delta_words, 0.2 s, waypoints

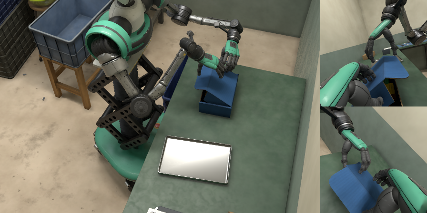R 193 1385 1354, 1 100 1, 100 -1 4, 80, tips 15 0 125, 21 94 125, 4 94 125, -12 94 122, -28 96 107. L 258 1436 1443, -41 79 -46, -8 47 88, 50, tips 15 -15 124, 21 -80 126, 4 -80 126, -12 -80 121, -27 -82 109. Base. Camera 2409, -2 77 64, 100 3 0

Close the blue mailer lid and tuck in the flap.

R right 3 down 26 away 5 tipnear 1 cw 3 tipright 2 open 1t500500500i500500500m500500500r500500500l500500500 L left 1 down 1 tipaway 0 close 1t500500500i500502499r500500500l500500500 B500500500
